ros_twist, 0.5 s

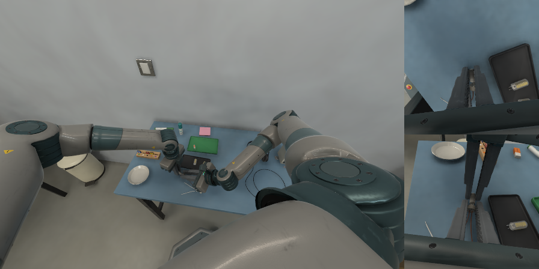R 444 -119 35, 67 47 -57, 58 -82 1, 16. L 478 -96 34, -1 -1 -100, 57 -82 0, 11. Camera 124 -42 696, 58 -33 -74, -50 -87 0

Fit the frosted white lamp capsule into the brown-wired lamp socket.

right_twist: {linear: {x: 0.000, y: 0.000, z: 0.000}, angular: {x: 0.00, y: 0.00, z: 0.00}}
right_gripper: {position: 0.008}
left_twist: {linear: {x: -0.012, y: -0.009, z: 0.000}, angular: {x: 0.00, y: 0.00, z: 0.00}}
left_gripper: {position: 0.000}
